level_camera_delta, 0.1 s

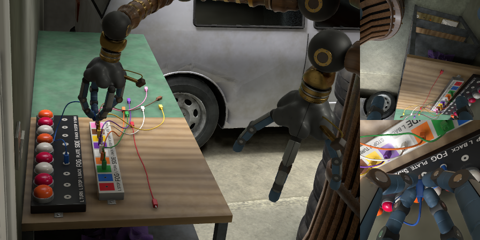R -184 699 1531, -17 98 5, -87 -12 -49, 17, tips 0 -18 179, 18 0 179, 1 19 179, -19 -1 179. L 286 563 1050, -9 98 19, -35 15 -93, 195, tips 0 110 179, 110 0 179, 0 -110 179, -110 0 179. Base. Camera 885, 4 42 91, 100 -10 0

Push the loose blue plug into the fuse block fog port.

R514509460503516509485t500500500i499500500m493491495r509507496 L500500500 B500500500
